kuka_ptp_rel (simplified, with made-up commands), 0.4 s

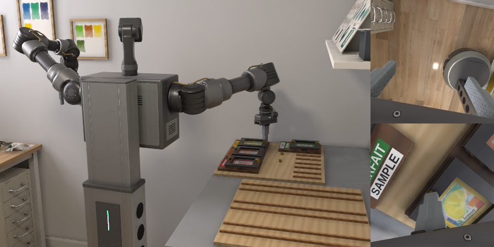R joints 104 40 -122 67 -73 18 64, 602 -451 66, -1 0 -100, -80 60 0, 0. L joints -10 125 10 116 -71 29 127, 377 515 231, 0 0 -100, 0 -100 0, 110. Torso joints 721. Base. Camera -1501 -814 650, 91 34 -23, 35 -94 -1

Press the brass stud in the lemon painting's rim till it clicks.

R: PTP_REL {A1 -2.07, A2 -0.44, A3 -0.10, A4 -1.70, A5 1.44, A6 -0.12, A7 -0.67}
L: PTP_REL {A1 -0.92, A2 0.50, A3 0.55, A4 -0.32, A5 0.34, A6 0.18, A7 0.31}
